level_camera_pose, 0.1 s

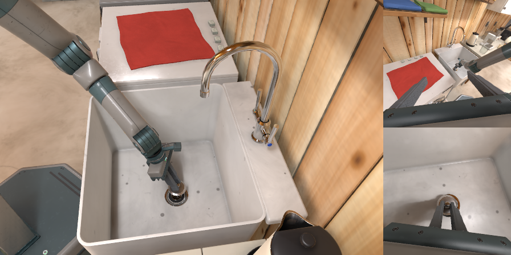R -37 1005 611, 36 93 -7, -18 0 -98, 19. L -446 335 1166, 63 60 -48, -38 -31 -87, 128. Camera 1071, 2 75 66, 100 -2 0
R491751403536593493482500402019 L388584541563560452462469413128

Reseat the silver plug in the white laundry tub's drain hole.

R490758400536593493482500402001 L388584542563560452462469413128
